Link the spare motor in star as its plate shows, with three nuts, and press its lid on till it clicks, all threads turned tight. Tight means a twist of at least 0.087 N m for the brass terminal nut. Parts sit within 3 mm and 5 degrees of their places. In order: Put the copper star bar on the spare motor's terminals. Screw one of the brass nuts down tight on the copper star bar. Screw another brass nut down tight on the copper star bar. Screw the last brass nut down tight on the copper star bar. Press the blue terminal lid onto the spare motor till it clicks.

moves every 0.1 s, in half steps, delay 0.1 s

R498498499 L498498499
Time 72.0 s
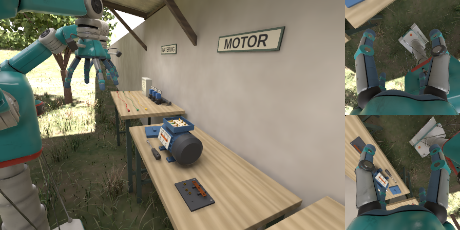C518 R438518384500600500433500574126t500427623i572500623m500572623r428500623e415481317 L414521460500600500567500426126t500573623i573500623m500427623r427500623e346482481

R498492499e489486501 L498492499e503500505
R499478498e472460504 L498476499e507496510
R498460499e462438508 L498460499e509486511
R496450499e461430512 L498450499e510478509
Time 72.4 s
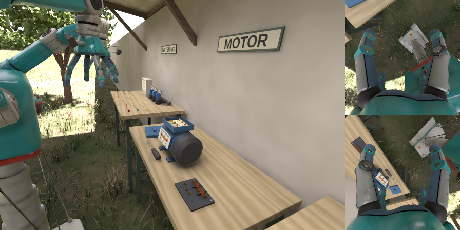C518 R438513384500600500433500574126t500427623i572500623m500572623r428500623e410474319 L414516460500600500567500426126t500573623i573500623m500427623r427500623e347480482

R498450499e463432512 L499450498e509476505
R500456500e469438512 L501458498e507476504
R500468500e476444510 L500470500e507478510
Re481466507 Le505492510
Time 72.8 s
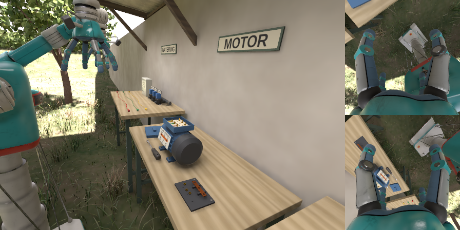C518 R438504384500600500433500574126t500427623i572500623m500572623r428500623e403460321 L414507460500600500567500426126t500573623i573500623m500427623r427500623e349475484

hold
hold
L501494498
hold
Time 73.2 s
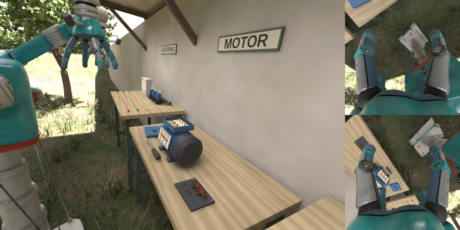C518 R438504384500600500433500574126t500427623i572500623m500572623r428500623e402459322 L414507460499600500567500426126t500573623i573500623m500427623r427500623e349475484

E501502
E509519
E522549
E536579
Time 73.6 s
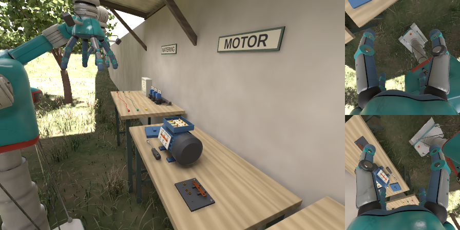C518 R438504384500600500433500574126t500427623i572500623m500572623r428500623e402459322 L414507460499600500567500426126t500573623i573500623m500427623r427500623e349475484

E544595
E542590
E530565
hold
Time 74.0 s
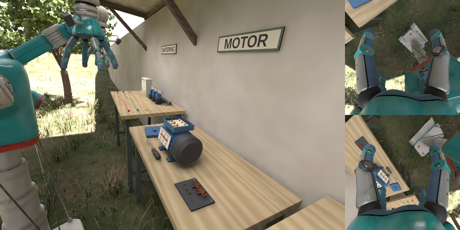C518 R438504384500600500433500574126t500427623i572500623m500572623r428500623e402459322 L414507460499600500567500426126t500573623i573500623m500427623r427500623e349475484

hold
hold
hold
hold
hold
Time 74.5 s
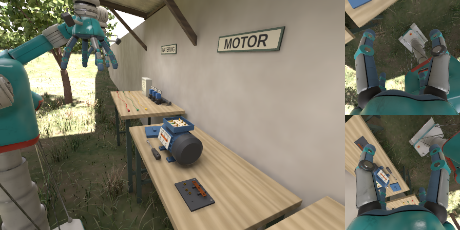C518 R438504384500600500433500574126t500427623i572500623m500572623r428500623e402459322 L414507460500600500567500426126t500573623i573500623m500427623r427500623e349475484

hold
B503500498
B512500493
B522500486
B531499478
